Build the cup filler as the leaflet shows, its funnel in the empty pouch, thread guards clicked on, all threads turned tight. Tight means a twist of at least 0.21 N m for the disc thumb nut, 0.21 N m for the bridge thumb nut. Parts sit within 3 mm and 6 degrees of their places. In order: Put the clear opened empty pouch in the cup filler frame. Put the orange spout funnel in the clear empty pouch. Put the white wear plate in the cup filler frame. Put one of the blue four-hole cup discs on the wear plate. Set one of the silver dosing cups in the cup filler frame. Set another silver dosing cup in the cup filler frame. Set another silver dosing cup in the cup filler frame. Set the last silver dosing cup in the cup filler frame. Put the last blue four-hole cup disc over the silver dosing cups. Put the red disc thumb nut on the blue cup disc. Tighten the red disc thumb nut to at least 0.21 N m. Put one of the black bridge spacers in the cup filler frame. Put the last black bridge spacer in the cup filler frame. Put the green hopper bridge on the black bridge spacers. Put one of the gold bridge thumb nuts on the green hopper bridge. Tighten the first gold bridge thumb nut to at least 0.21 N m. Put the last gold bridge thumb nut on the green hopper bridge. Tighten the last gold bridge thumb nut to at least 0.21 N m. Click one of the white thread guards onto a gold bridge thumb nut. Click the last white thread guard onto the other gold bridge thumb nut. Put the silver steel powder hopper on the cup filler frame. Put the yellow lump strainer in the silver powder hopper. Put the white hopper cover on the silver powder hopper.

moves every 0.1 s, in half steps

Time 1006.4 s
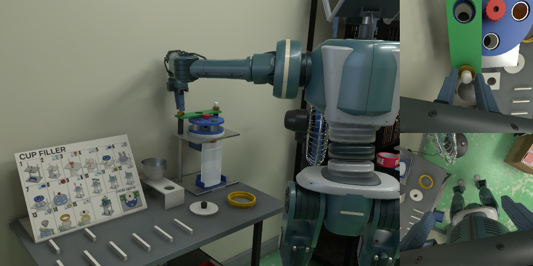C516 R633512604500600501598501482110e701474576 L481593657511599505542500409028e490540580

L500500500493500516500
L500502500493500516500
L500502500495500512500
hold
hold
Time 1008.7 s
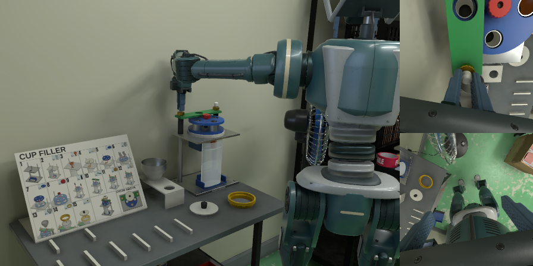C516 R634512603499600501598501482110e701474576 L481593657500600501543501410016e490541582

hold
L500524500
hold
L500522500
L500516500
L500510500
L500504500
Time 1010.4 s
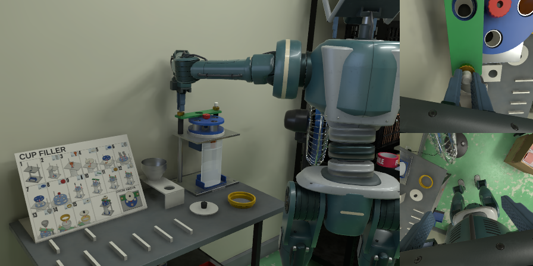C516 R633512604500600500598500482110e701474576 L481593657500600500542500409016e490541582

hold
hold
hold
hold
L500502500
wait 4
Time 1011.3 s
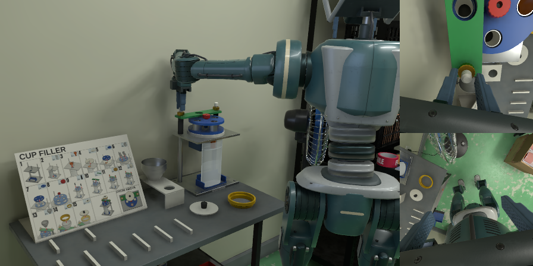C516 R633512604500600501598501482110e701474576 L481592657500600500542500409029e490541583

L500502500
hold
hold
hold
L499484498
L498468497500498500497
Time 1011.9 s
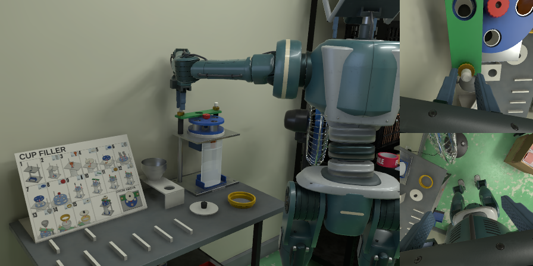C516 R633512604500600501598501482110e701474576 L481592657500600500542500409029e490541583

L488470486500496500500
L477484472500492500500
L467508454500486500500
L462532441500478500500
L465556435500468500500
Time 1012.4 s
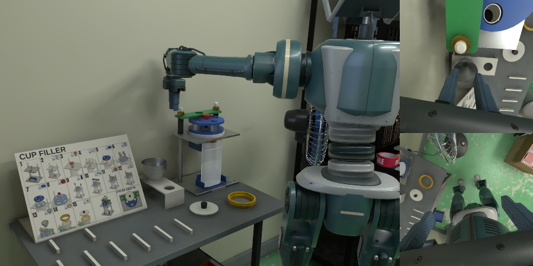C516 R633512604500600500598501482110e701474576 L473592646500600500555500416026e487535573

L472576431500460500500
L480590436500456500500
L485598444500456500500
L490602453500460500500
L493602458500464500500
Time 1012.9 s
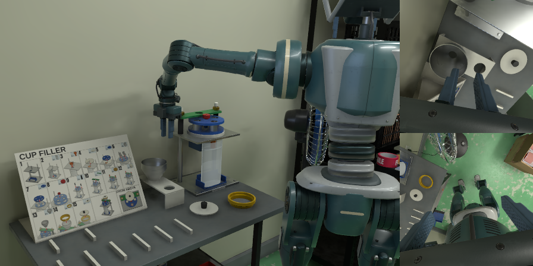C516 R633512604500600500598501482110e701474576 L468618630499600500583501444026e486529565

L493594467500472500500
L493582476500480500500
L495560487500488500500
L495540491500494500500
L497520495
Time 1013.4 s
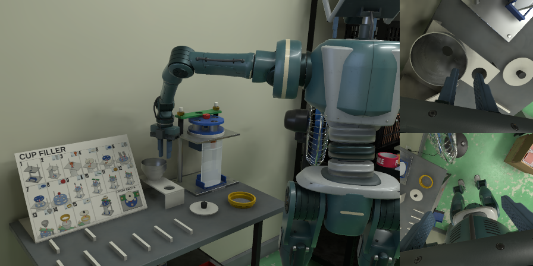C516 R633512604500600501598501482110e701474576 L466635625500600500590500457026e486534569

hold
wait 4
L501498502
hold
hold
hold
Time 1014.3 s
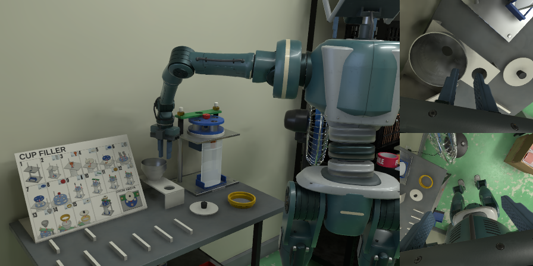C516 R633512604500600501598501482110e701474576 L466635625499600500590501456026e487534569

L500516500
L499534503
L501544502
L500544500501498502500
L499536498
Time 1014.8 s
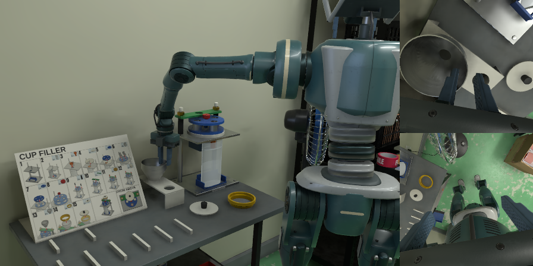C516 R633512604500600501598501482110e701474576 L466644626499600500590501457026e487539573

L500524500500500500500
L500512500
hold
hold
L500500500500500500474
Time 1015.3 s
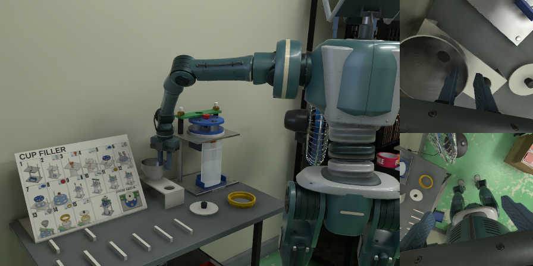C516 R633512604500600501598501482110e701474576 L466647626499600500590501457026e488541574

hold
hold
hold
hold
hold
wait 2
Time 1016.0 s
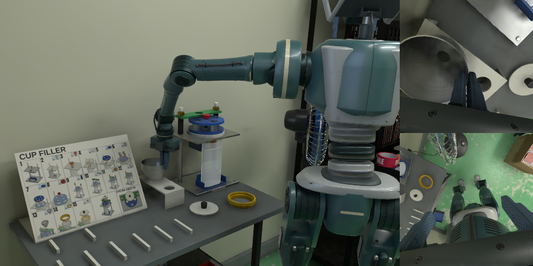C516 R633512604500600501598501482110e701474576 L466647626499600500590501457004e488542574

L500482500
L500464500
L504446503500496500500
L509436504500490500500
L520422507501482502500
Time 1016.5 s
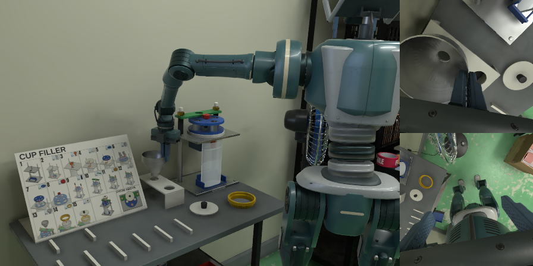C516 R633512604500600500598500482110e701474576 L467637626499600500592501460004e487535570

L531408510500474500500
L541394516502468499500e497460463
L548390516502466499500
L551392517500464500500
L553394521500464500500
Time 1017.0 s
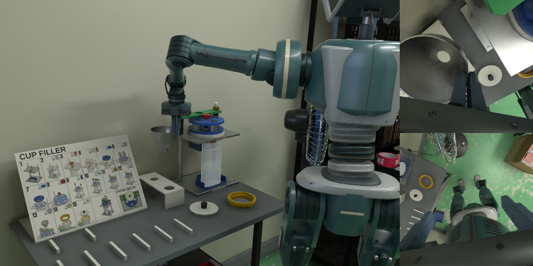C516 R633512604500600500598500482110e701474576 L479609630499600501599501489004e486524561

L556396530500464500500
L560398537500466500500
L562406545500468500500
L562416557500470500500
L561430576501472497500
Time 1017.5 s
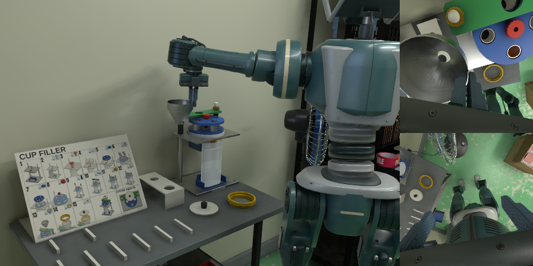C516 R633512604500600501598500482110e701474576 L495582641499600501598501520004e486528566

L559448588501474497500
L555470602500476500500e543584625
L547490609499480503500e559562625
L538506605501486502500
L529514592501490502500
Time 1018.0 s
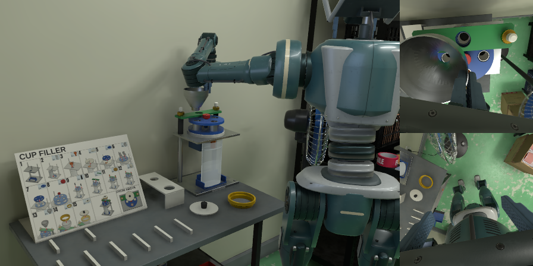C516 R633512604500600501598501482110e701474576 L509576668501600500592499540004e499546598

L518516568501492502500
L510514542
L503508521
L499502507
L498500501500500500500
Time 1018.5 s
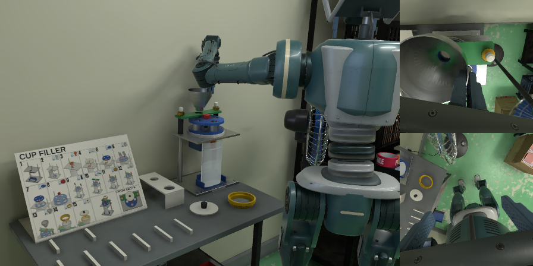C516 R633512604500600501598501482110e701474576 L512579678500600500590500543004e506548607

hold
hold
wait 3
L501500497
hold
hold
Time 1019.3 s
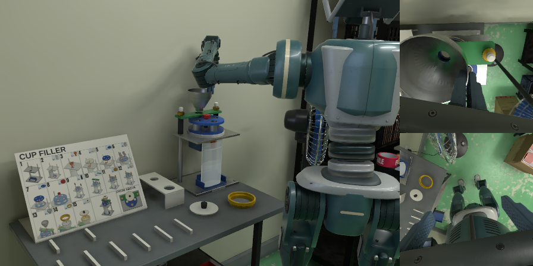C516 R633512604500600500598501482110e701474576 L512579678501600500590499543004e506548607

hold
L500506500498500501500
L498516501
L498520501
L500518500
L502516499
